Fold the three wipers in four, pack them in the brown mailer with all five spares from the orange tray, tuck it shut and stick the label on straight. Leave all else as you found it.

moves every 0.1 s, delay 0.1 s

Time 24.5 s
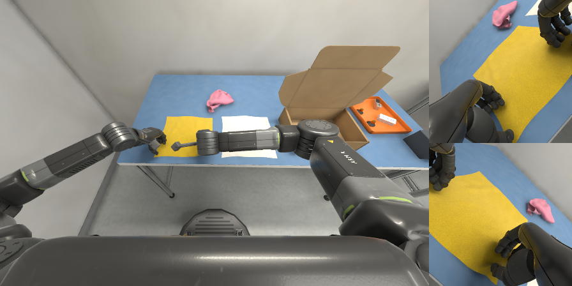C557 R488641334499600501485499599017t515533624i521565625m504565625r487560622l472562610e572585307 L439640333499600496473496404044t515483625i521424626m504423625r487424622l472422609e375584258 E500554

hold
R501500499
R501501499 L501501500
R501502499 L501502500
R501503499 L501504499
L500503499
Rm500500501 L500504499
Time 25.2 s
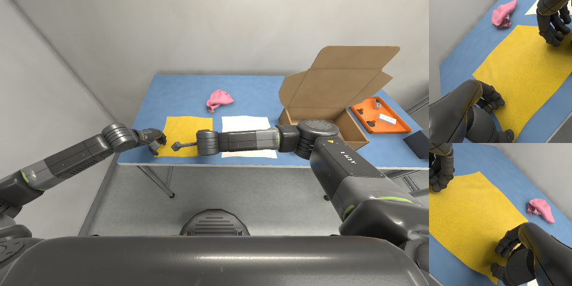C557 R488641334499600501485499599017t515533624i521565625m504565625r487560622l472562610e572585307 L439641333499600496473496404044t515483625i521424626m504423625r487424622l472422609e375585258 E500554

L500504500
L500504499i500499500
Rl500499500 L500504499
Li500498500
hold
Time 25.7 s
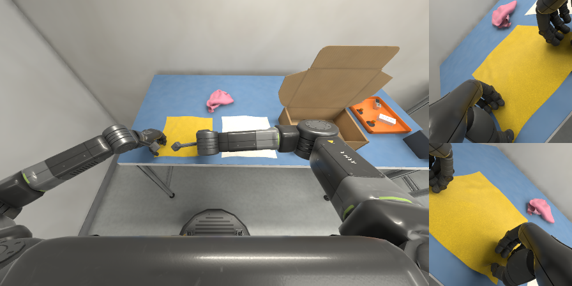C557 R488641334499600501485499599017t515533624i521565625m504565625r487560622l472562610e571585307 L439641333499600497473497404044t515483625i521425625m504424625r487424622l472422609e375585258 E500554

Li500497500
hold
hold
R501504499
Lm500500501
Li501497501
Li501496501
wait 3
L500504499500500500500
hold
Ri500499500 Lt500498500i500498501m500501501r500501500
Rt500503499i500497500m500498500 Lt500494500i500504500m500505500r500505500l500504500
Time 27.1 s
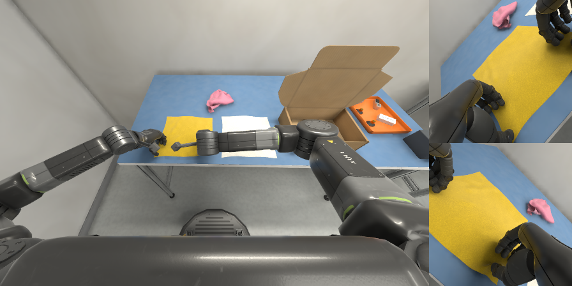C557 R488641334499600501485499599017t515533624i521565625m504565625r487560622l472561610e571585307 L439641333500600498472498404044t515483625i521425625m504424625r487424622l472422609e375585257 E500554

Rt501511497i500493499m500496499 Li500505500
Rt502518493i500490497m500494498 Lt500495500i500506500m500506500r500505500l501504500
Rt502517494i500491497m500493498r500499500l500499500 Lt500495500i500506500r500505500l501505500
Rt501509497 L500504497t500495500i500506500m500505500r500505500
Rr500499500 Lt500495500i500502500m500506500r500505500l500504500
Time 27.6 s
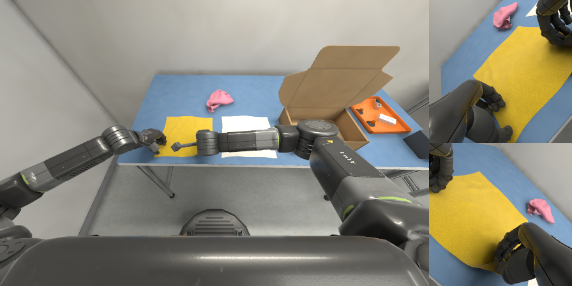C557 R488642334499600501484499599000t516547619i521557623m504562624r487559622l472561610e571585307 L439641334500600499472499404033t515476625i521428626m504429626r487430622l473427609e375585257 E500554

Rt501505498i499495499m501496499r500498500l500498500 Lt500495500m500506500r500505500l500505500
Rm501496500 Lt500495500i500502499m500506500r500505500l500505500
Rt501505498i499494499m500496500r500498500 Lt500495500m500506500r500506500l500505500
Rt501506498i500493498l500499500 Lt500495500m500506500r500506500l500505500
Ri500492498m500498500r500498500l500498500 Lt500495500i500501500m500501500r500506500l500505500
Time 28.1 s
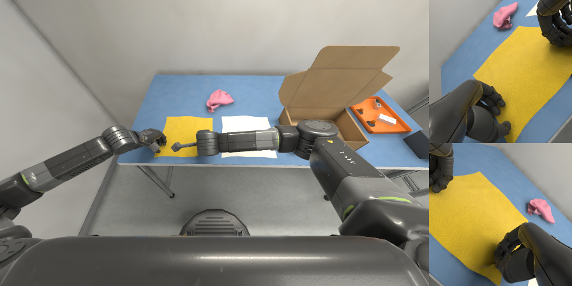C557 R487642334499600501484499599000t516548619i520557624m504557623r487557622l472559610e571586307 L439641334500600499473499404021t515469625i521428626m504437626r487439622l473434609e375585257 E500554

Rt501507498m500498500r500498500 Lt500495500r500506500l500506500
Rt501507497l500498500 Lt500495500m500501499r500506500l500506500
Rt501508497i500491497m500498499r500498500 Lt500495500r500506500l500506500
Rm500498499l500498500 Lt500495500m500501500r500506500l500506500
Lt500494500r500505499l500506500
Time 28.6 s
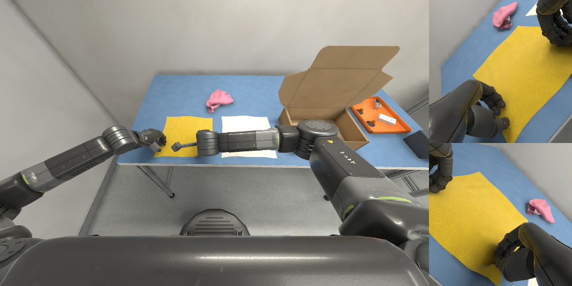C557 R488642334499600501485499599000t516548620i521557624m504555624r487554622l472556610e571586307 L439641334500600498472498404013t515461625i521429625m504437625r487448622l472444610e375585257 E500554

Rt501508496r500499500 Lt500494500l500506500
hold
Lt500495497i500504499m500502499r500487500l500493500
Rm500498500 Lt501486494i499510498m500506498r500488500l501489499
Rt499489505i499503501m500503502r500499500l500499500 Lt502480491i499514497m500508497
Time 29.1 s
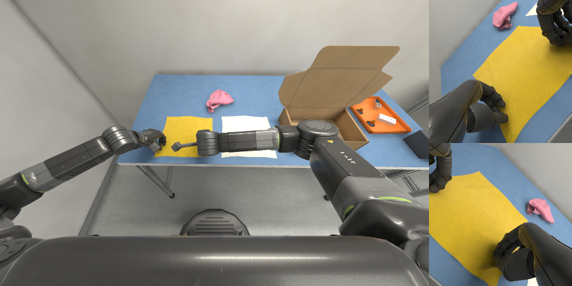C557 R488642334499600501485498599000t516549620i522557624m504554623r487553622l472555610e571586307 L439641333500600498473498404005t516453625i521429625m504438625r487450621l472449610e375585257 E500554

Rt499493505m500498502r500495500l500494500 Lm500506498l500495500
Rm500497501r500495500 Lt498512504i500497501m500499501r500501500l500501500
R501499500500500500500t500501502m500496501r500496500 L501499500500500500500t498511505m500502502r500504500l500504500
Rt500503501m500501500 Ll500505500
Rt500503499i500499500m500499499r500503500l501503500 Lm500504500r500504500l500505500
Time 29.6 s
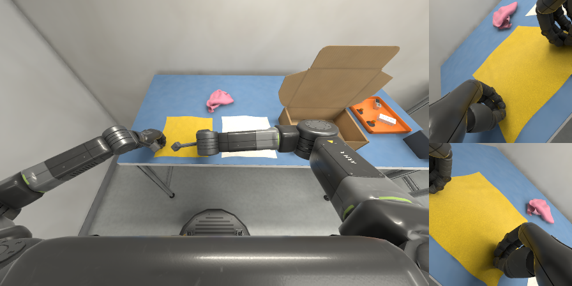C557 R488641334499600501485499599000t515544625i521559625m504553626r487548622l472549610e571585307 L439641333500600498473498404000t516450623i521432625m504443625r487443621l473442609e375585257 E500554

Rt501511496i500492498m500495498r500501500l501501500 Lm500505500r500504500l500505500
Rt502519492i500488496m501492497 Lm500505500r500504500l500505500
Rt502521491i500488496m501492497 Lm500506500r500505500l500504500
Rt502521491i499489496m501493497 Lm500507499r500505500l500503500
R500498499t504531482i498482492m501490495 L500499498t501491497i500505499m500504498r500496500l500495500
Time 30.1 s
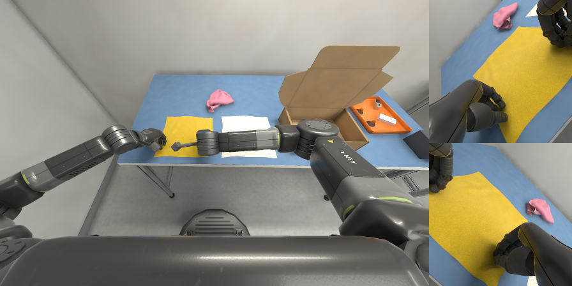C557 R488641334499600501485499599000t515549624i522557625m504551625r487549622l473550610e572585307 L439641334500600499472499404000t515453625i521430626m504447626r487449621l472450609e375585257 E500554

R500495499t506537477i498479490m501488494 L500496498500499500500t502476490i500513497m501507496r500495500l500493500
R500492500499500500500t506537477i499477490m500487494r500499500 L500492499501499500500t505463479i500520493m501510493l500494500
R501490501 L501490501501499500500t504465477i499519493m501510494
R501491501t502526486i499485494m497494496r499507502l497506501 L502491502501499500500t503480488i499513497m500499499r500493502l499494502
R501493502t499489502i500511502m498516502r498526504l495521503 L502493502t500520506i499492502m498472506r499475503l497480502
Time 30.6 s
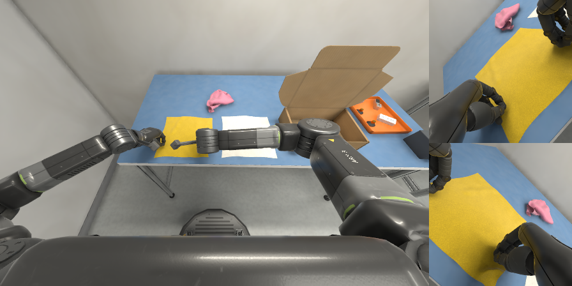C557 R488639335499600500485500599000t516551623i520558626m507550625r487548622l473550610e572584307 L439639334500600499474499404000t516439619i522434625m504456621r487446622l472444609e375584257 E500554

R501495504t499457504i501531502m498544502r499543501l498540499 L502494504500499500500t498554508i500475502m498454506r500462501l498465498
R502496507t500448503i501537501m499547501r500538499l501539495 L501495507500499500500t497562506i500469500m499454503r501463498l501470496
R503496510t499454498i501531497r502523497l503523494 L502496510t500547500i500476498m501473499r501478497l501479495
R503496512m500513497r502513497l503511496 L502497512500499500500t501524497m501485498r500490498l502489496
R503497513t500490498i500505498l502506497 L503497513r500497499
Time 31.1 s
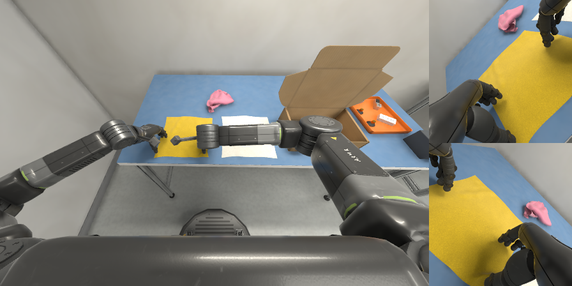C557 R488637337499600500485500599069t515509627i521592628m504593627r486592624l470592608e572582308 L439637336500600500475500403068t514491627i521406627m503409627r487405623l470408608e376585259 E500554

R503497514 L502497514l501497498
R504498513 L502498514501499501500
R503498512 L503498513
R503500511 L503499512500499500500
R502500510500500500500 L503500511
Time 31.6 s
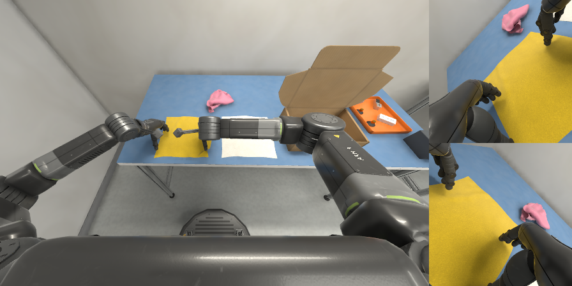C557 R489636344499600500485500599090t515493624i521596627m504600625r488601622l473598606e572580308 L440636344500600500477500403092t515506625i521400625m504399626r487399621l472400604e379587264 E500554

R502501510 L502501511500499500500
R502501509 L502501510
R503501509 L502501510
R502502508 L503502509
R502502508500499500500 L503502508500499500500
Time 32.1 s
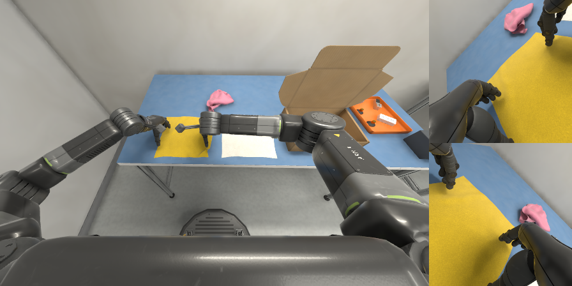C557 R490637349500600500485500599090t515493624i521596627m504600625r488601622l473598605e572580309 L440637349500600499477499403092t515506625i521400625m504399626r487399621l472400604e382589267 E500554

R501503506 L502502508
R502502505 L502502507
R501502504 L502502506
R502501503 L501501503
R501500501 L501499501
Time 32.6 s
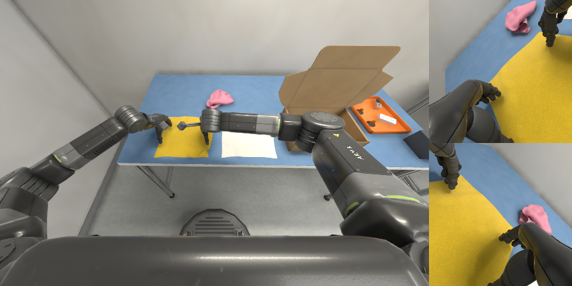C557 R490638353500600500484500599090t515493624i521596627m504600625r488601622l473598605e572580309 L441639353500600499478499402092t515506625i521400625m504399626r487399621l472400604e384591270 E500554

hold
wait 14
R500500498 L501500500
R500502498 L501501500
R500503497 L501503499
R500503497
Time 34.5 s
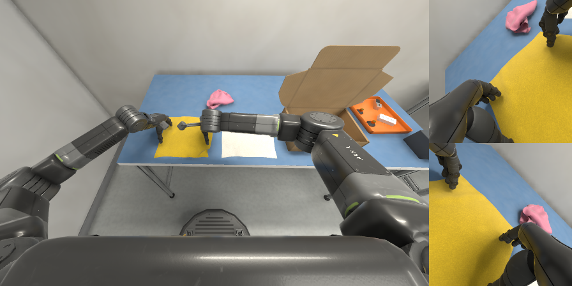C557 R490639353500600500484500599090t515493624i521596627m504600625r488601622l473599605e571580309 L441639354500600499478499402092t515506625i521400625m504399626r487399621l472400604e385591270 E500554

L501501499
hold
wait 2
L501499499
R501500500 L501500499
R501502500 L501502499
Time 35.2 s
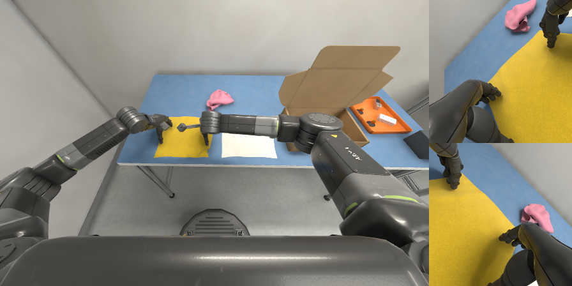C557 R490640352500600500484500599090t515493624i521597627m504600625r488601622l473599605e571581309 L441640354500600499478499402092t515506625i521400625m504399626r487399621l472400604e385591270 E500554

R501503499 L501503499
R501503499 L501503499
R501504498i500504498 L501503499
R501504499i500505498 L501504499m501500500
Ri500505497
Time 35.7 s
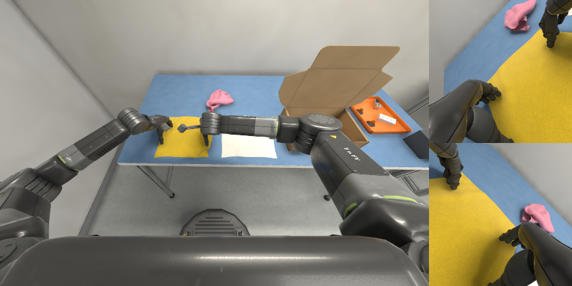C557 R490641353499600501484499599090t515493624i521597627m504600625r488601622l473599605e571581309 L441641355500600500478500402092t515506625i521400625m503400625r487399621l472400604e385592270 E500554

Rt500503500i500506498m500498500r500496500l500499501 Lm501500500
Rt500508502i500502500m500497501 L501504499
R501503499t500511502i500498502m500495501r500495500l500498501 Lt500500499
Rt500508501i500497501m500496501
R501504499t500505500
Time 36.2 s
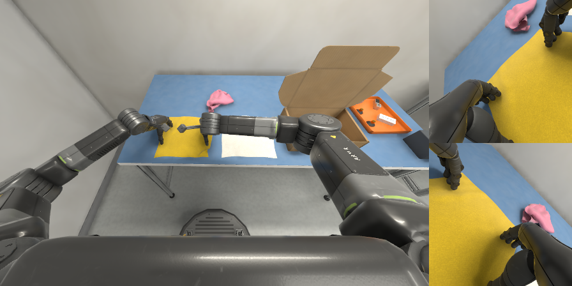C557 R490641353500600501484499599088t515497625i521600626m504600625r488596622l473597606e571581309 L441642355500600501478501402092t515507624i521400625m504400625r487399621l472400604e385592270 E500554

Rt501507500i500498500
Rt501505501
Rt501502501i500501500 Lt500499501
Rt500501500i500502499l500499500
Rt501500500m500498500
Rt501510501i500497501m500495500 Lt500494500i500505500m500506501r500506500l501518505
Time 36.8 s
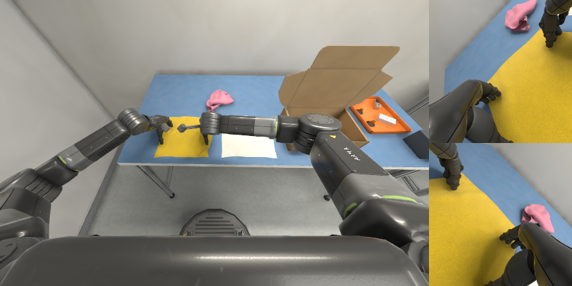C557 R489641353499600501484499599085t515499625i520598627m504599625r488595622l473595607e570581309 L441642355500600501479501402092t515507624i521400625m504400625r487399621l472400604e385592270 E500554

Rt501526500i500489502m500491500 Lt500495500
Rt503543496i500480502m501487500 Lt500495500i500505500r500506500l501514503
Rt503544495i500478502m501488500r500499500 Lt500495500i500505500r500506500l500508501
Rt504538491i500479499m500490499r500495500l500497502 Lt500494500i500505500r500506500l500506500
Rt503527486i500471493m500480497r500490500l500491503 Lt500494500i500505500m501501500r500505500l500505500
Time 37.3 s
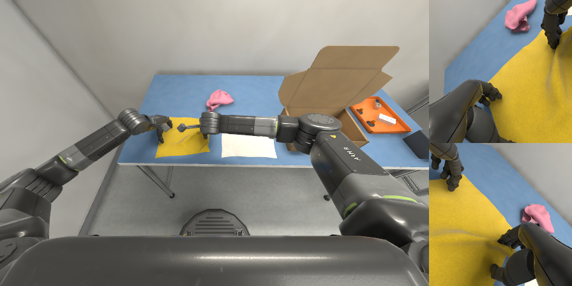C557 R489641353499600500484500599041t516531624i521588628m504586625r488595622l473595606e570581309 L441642355500600501478501402083t515502624i521407625m503401625r488407621l473419609e385592270 E500554

Rt502515490i500472492m500482497r500486500l500486502 Lt500494500i500505500r500505500l500505500
Rt501511494i499472492m500483497r500484500l500484501 Lt500493500i500505500r500505500l500505500
Rt500506498i499483495m500487498r500483500l500484500 Lt500493500i500506500r500505500l500505500
Rm500490499r500485500l500486500 Lt500493500r500505500l500505500
R501499500500500500500t500508497i500482495m500491499r500488500l500489500 L501499500500500500500t500493500i500506500r500505500l500505500
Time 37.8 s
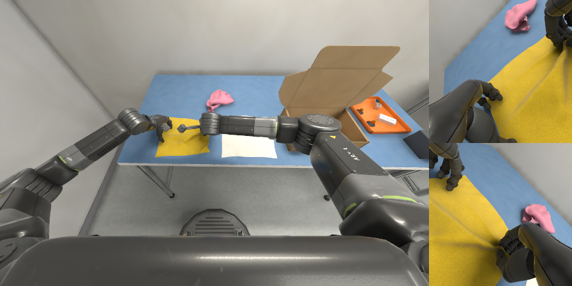C557 R489642353499600501484499599000t519556613i521565624m504562622r488571622l473573609e571582309 L441642355500600501478501402075t515497624i521412625m504401625r488416621l472428609e385592270 E500554

Rt501509496i500482494m500492498r500492500l500493500 Lt500492501r500505500l500505500
R501500499t501511495i499481493m500491497r500495500l500495500 Li500506500r500505500l500505500
Rt501512494i499480493m501491497r500496500l500496500 Lt500494500i500505500r500505500l500505500
Rt501512494i499479492l500497500 Lt500495500i500505500r500505500l500505500
Rt501513493i499478492m501490497r500497500l500497500 Lt500495500i500505500r500505500l500505500
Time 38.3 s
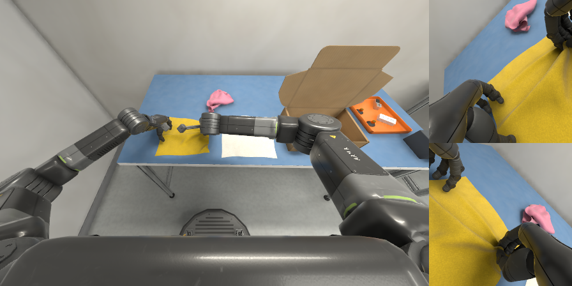C557 R489641353499600501483499599000t519556614i521564625m504559624r488560622l472562609e571581309 L441641355500600500478500402065t515491624i521420625m504402625r488424621l472436609e385592270 E500554

Rm500490496 Lt500494500i500505500r500505500l500505500
Ri499477491m500489496r500498500l500498500 Li500505500r500505500l500505500
Rt501514492r500498500 Li500505500r500505500l500505500
Ri500476491l500499500 Lt500494500i500505500r500505500l500505500
Rt501515492i499476491m500489496l500499500 Lt500494500i500505500r500505500l501505500
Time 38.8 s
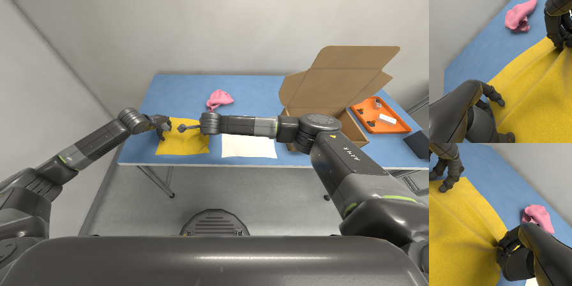C557 R489641353499600501483499599000t519556615i521564625m504558624r488556622l472559609e571581309 L441641355500600500478500402059t515488624i521426625m504402625r488432621l472444609e385592270 E500554

Lt500494500i500505500r500505500l501506500
Rt501516490m500489495r500499500l500499500 Lt500494500i500505500r500505500
Ri498475490m501488495r500498500l500498500 Lt500493500i500505500r500505500
Rt502516490 Lt500493500i500505500r500505500
Lt500492500i500505500r500505500
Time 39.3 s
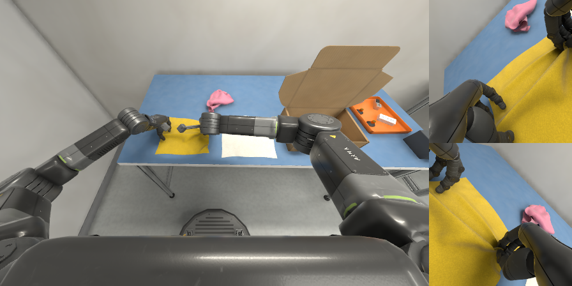C557 R489641353499600501483499599000t518556615i522564626m503557625r488555622l472557609e571581309 L442641355500600500478500402052t515484625i521433625m504402625r488440621l473451609e385592270 E500554

Lt500492500i500505500r500505500
Lt501496500i500506500r500505500
Lt501497499i500506500r500505500
Li500506500r500505500
Rt502517490 Li500506499r500505500
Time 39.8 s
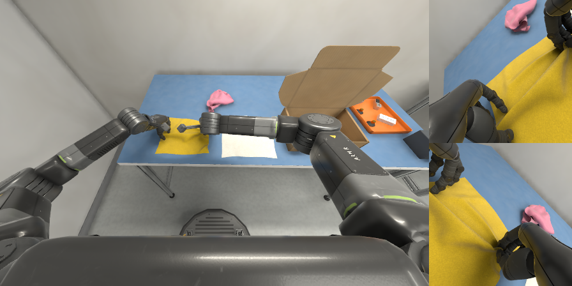C557 R489641353499600501483499599000t518556616i522564626m504557625r488554622l472556609e571581309 L442641355500600500478500402045t515481625i521441626m504402625r488448622l473451609e385592270 E500554

Li500507499r500504500
Li500507499
Li500506499
Li500506499
Li500506499
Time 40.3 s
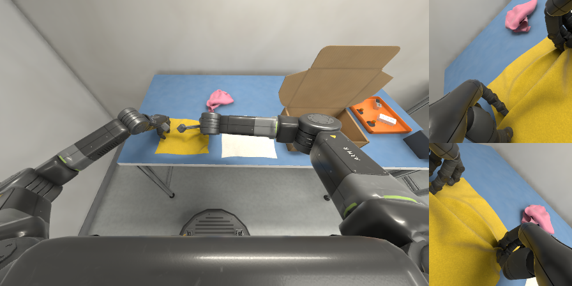C557 R489641353499600501483499599000t518556616i522564626m504557625r488554622l472556609e571581309 L442641355500600501478501402040t515479624i521448626m504402625r488453622l473451609e385592270 E500554

Lt500492499i499504498m500503500r499488501l498492501
Lt502475494i498511495m500508500r500479500l500479500
Ri498474489 Lt504461486i498516491m500514500r500482500l500481500
Rr500499500l500499500 Lt505461482i498517490m500515499r501492499l501490499
Lt505462481i498520488m500513499r500501500l500500499
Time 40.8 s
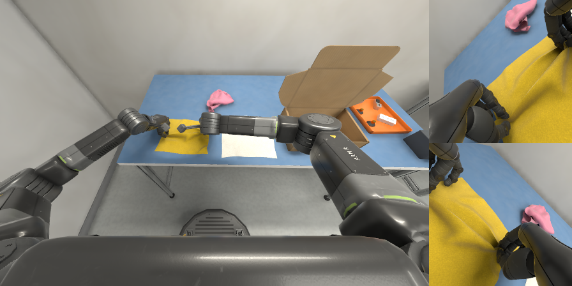C557 R489641353499600501483499599000t517556616i518564626m504557625r488554622l472556609e571581309 L441641355500600501478501402020t515467622i520454624m504411625r487434622l472432610e385592270 E500554

Lt506466482m500509499r500504500l500504500
Rt504517489 Lt509471485m500506500r500505500l500505500
Lt510476488r500504500
Lt510485493i497517490m500503500r500504500l500504500
Li498511494m500503500r500503500
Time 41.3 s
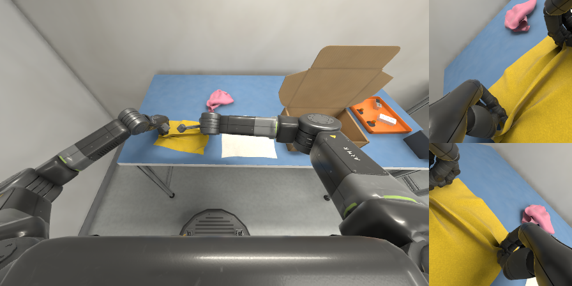C557 R489641353499600501483499599000t516556616i517564626m503556625r488553622l472555609e570581308 L441642355500600501478501402000t511441612i520463620m504423624r487439622l472437609e385592270 E500554

L501499499t504523512i501489505m500500501
L501500499t504518511i501491504m500503501r500505500l500506500
Lt505514509r500505500
Lt505505504m500503501r500506500l501506500
Lt505503503m500504500r500506500l501506500
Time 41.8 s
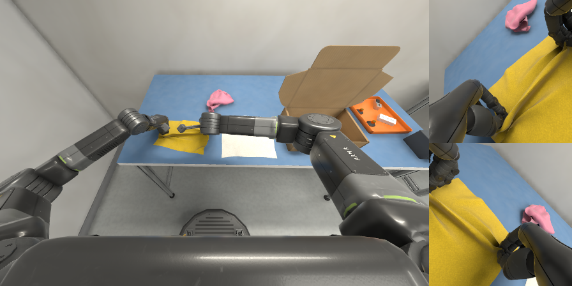C557 R489641353499600501483499599000t516556616i517564626m503556625r488553622l472555609e571581309 L441642355500600501478501402000t510452621i521456623m504426625r487445622l472444609e385592270 E500554

Lt505502502m500504500r500506500l500506500
Lt505502502m500505500r500505500
Lt505502502
Lt505501502i500501500m500501500r500497500l500499500
Lt507487494i499510496m500505499r500494500l501494500
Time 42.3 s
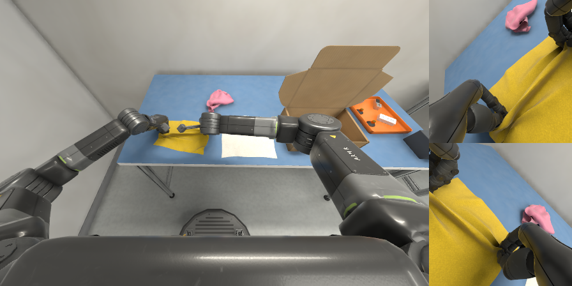C557 R489641353499600501483499599000t516556616i517564626m503556625r488553622l472555609e571581309 L441641355500600501478501402000t510450622i521454624m504428625r487453622l472451609e385592270 E500554

Lt509472484i497518491m500511497r500495500l501495500
Lt510465478i496521488m500514496r500499500l500497500
Lt509471481i495519489
Lt509474483
hold
hold
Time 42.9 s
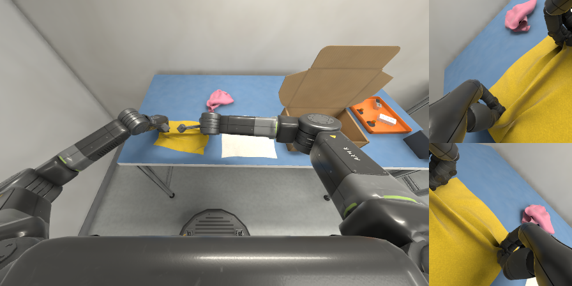C557 R489641353499600501483499599000t516556616i517564626m503556625r488553622l472555609e571581309 L441642355500600501478501402000t510439618i521458623m504433624r487449622l472446609e385592270 E500554

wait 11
R501499499 L501498499
R501497499 L501496499
R501494499m501489495 L501494499
R501492499 L500491499
R501490499 L501489499
R501489499 L501488499
R501488499 L501489500
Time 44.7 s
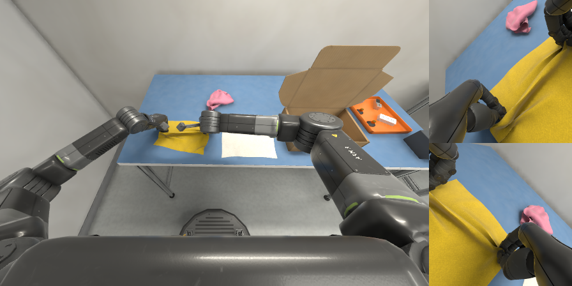C557 R489639353499600501484499599000t516556616i517564626m503556625r488553622l472555609e571580309 L441640354500600500478501402000t510439618i521458623m504433624r487449622l472446609e385591270 E500554

R501489499 L501489500
R501489499 L501489499
R501489499 L501489499
R501489500 L500489499
R501491500 L501490499
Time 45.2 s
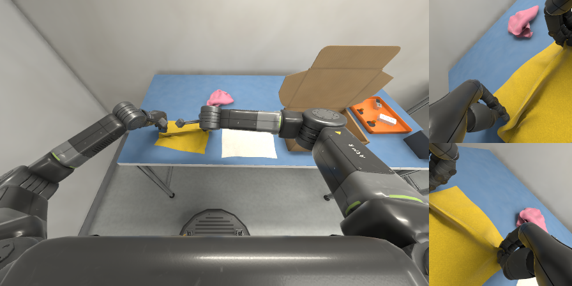C557 R489634353499600501484499599000t516556616i517564626m503556625r488553622l472555609e571577310 L442634354500600500478500402000t510439618i521458623m504433624r487449622l472446609e384590271 E500554

R501494499
L501497499
hold
Lt509482485i498512493m500507497
Lt508489491i499507496m500505499
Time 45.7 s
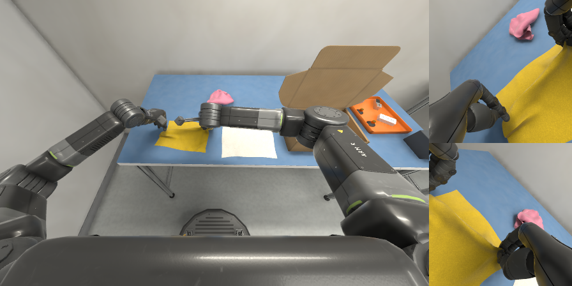C557 R489632353499600501483499599000t516556616i517564626m503556625r488553622l472555609e572576310 L441632354500600501478501402000t510439618i521458623m504433624r487449622l472446609e384589271 E500554

Lt506496495i500503498m500503499
L501497500t506501500i502497501m501500500r500496500l499497501
L501495500t504521507i503480505m500493501r500487501l498489502
L501492500t500539509i503463505m500487502r500477501l500475501
L502491500t500543507i502459503m500486501r500477500l500477500
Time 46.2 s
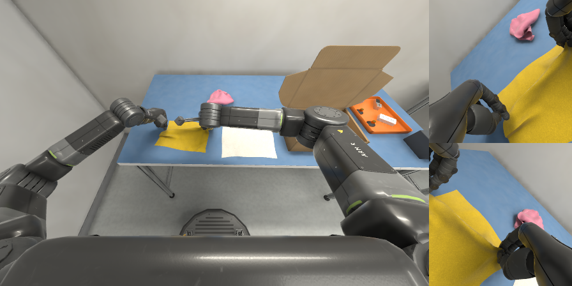C557 R489632353499600501484499599000t516556616i517564626m503556625r488553622l472555609e572576310 L441631355500600500478501402000t511449619i522450624m504429625r487440623l471438611e384589271 E500554

L502491500t502533502i500478499l501486499
L502492500t503516500i499491499r500490499l502492498
L501494500
Li499499500
Lt501500500
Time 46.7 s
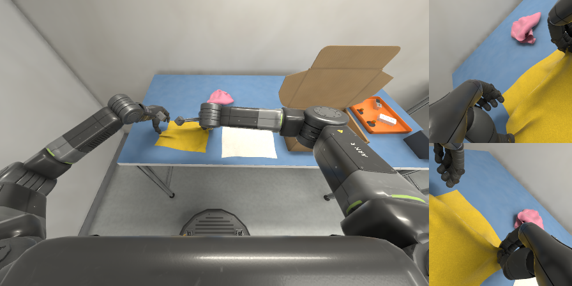C557 R489632353499600501483499599000t516556616i517564626m503556625r488553622l472555609e572576310 L442628355500600501478501402057t514489625i523417626m504418626r487418622l473417610e384588272 E500554

Li499500500
Lt501499500i499500500
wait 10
L501502500
L502505500
L502509500
L502511500
